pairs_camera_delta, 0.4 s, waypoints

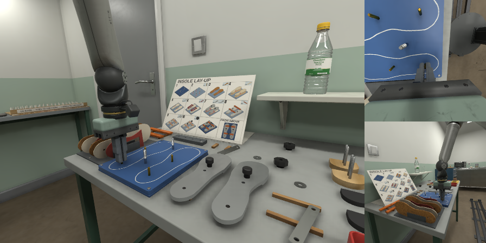R -177 104 488, 3 97 22, -59 20 -78, 4. Base. Camera 222, -3 -98 -22

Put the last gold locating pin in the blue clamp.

grip=+12
